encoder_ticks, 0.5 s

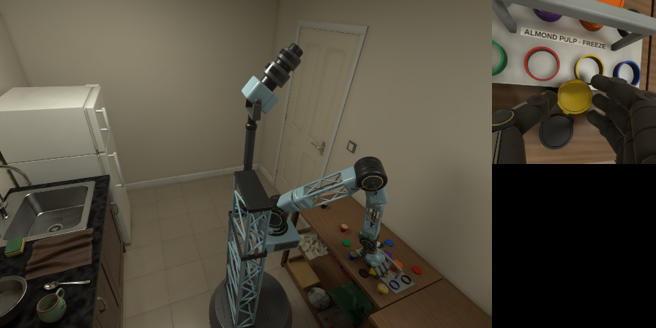R joints 35 41 13 125 26 -12 24, 639 -248 40, 40 -14 -91, 16 -96 22, 50, tips 0 -36 176, 30 32 178, 0 37 179, -30 32 178. Torso joints 533. Base. Camera -406 -870 1261, 25 81 -53, 96 -25 7
2450,2514,2197,3475,2349,1911,2318,50,0,-36,176,30,32,178,0,37,179,-30,32,178,533,0,0,2048

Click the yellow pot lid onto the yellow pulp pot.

2326,2452,2036,3444,2398,2097,2316,35,0,-31,175,30,32,178,0,32,177,-30,32,178,533,0,0,2048
